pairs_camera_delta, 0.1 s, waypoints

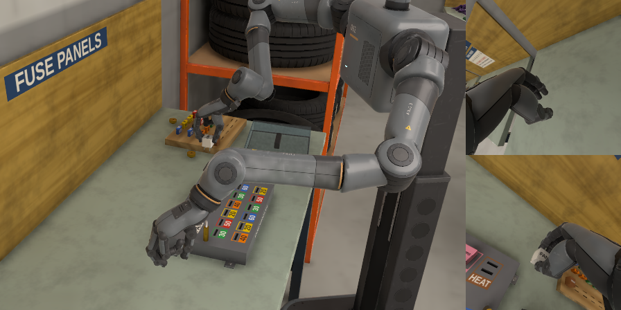R -76 -53 1658, -5 88 47, -95 -18 24, 23, tips 16 27 123, 25 67 124, 6 67 124, -13 42 56. L -123 207 1112, -4 89 45, 94 -12 33, 30, tips 17 -24 124, 26 -70 125, 6 -70 124, -13 -40 67. Base. Camera 872, 5 -88 -46

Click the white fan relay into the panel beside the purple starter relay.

R: position x=-14 y=+41 z=-91 rotation rx=-0.5 ry=+0.4 rz=+1.1 grip=-14 thumb thumb_x=+5 thumb_y=+39 thumb_z=-19 index index_x=-2 index_y=-22 index_z=-8 middle middle_x=+0 middle_y=-21 middle_z=-10 ring ring_x=+0 ring_y=+0 ring_z=+0 | L: position x=+0 y=+0 z=+0 rotation rx=-0.1 ry=+0.3 rz=+0.4 grip=+1 thumb thumb_x=+0 thumb_y=+0 thumb_z=+0 index index_x=+0 index_y=+0 index_z=+0 middle middle_x=+0 middle_y=+0 middle_z=+0 ring ring_x=+0 ring_y=+0 ring_z=+0 | base forward=+0 left=+0 turn_left=+0.0
